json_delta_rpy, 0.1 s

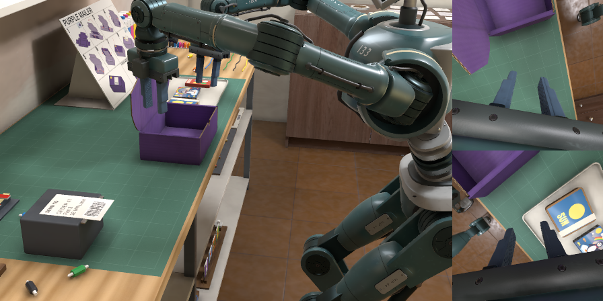R 531 -205 114, 7 10 -99, 92 -40 3, 41. L 568 211 181, 0 -9 -100, -86 51 -5, 35. Base. Camera 235 1382 615, 13 -90 -41, -99 -16 3

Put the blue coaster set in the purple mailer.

{"right": {"position": {"x": 8.1, "y": -9.9, "z": -0.3}, "rotation": {"roll": 1.2, "pitch": -0.7, "yaw": -10.9}, "grip": 0.73}, "left": {"position": {"x": 9.0, "y": -1.5, "z": 3.5}, "rotation": {"roll": -4.8, "pitch": 2.3, "yaw": 4.6}}}
